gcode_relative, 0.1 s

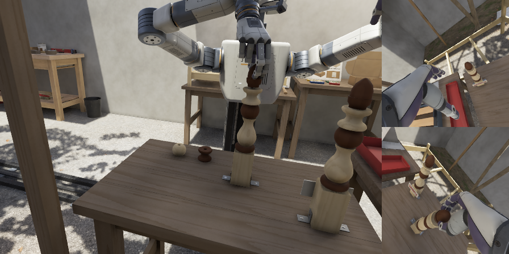R 545 -78 1058, -1 2 -100, 98 18 -1, 28, tips 15 26 124, 25 68 125, 7 69 125, -10 41 57, -21 40 53. L 589 194 1196, 0 0 -100, -100 0 0, 96, tips 15 12 123, 21 -106 124, 4 -106 125, -13 -107 122, -28 -104 102. Base. Camera 1185 -204 1131, -93 -6 -35, -8 100 4

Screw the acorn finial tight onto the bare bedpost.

T1 G91 G1 X-0.8 Y-0.2 Z0.8 A-0.4 B0.0 C-10.0 S13.0
T1 M100 (thumb) -0.4 -5.7 2.9
T1 M100 (index) -0.2 2.9 1.7
T1 M100 (middle) -0.6 3.1 1.7
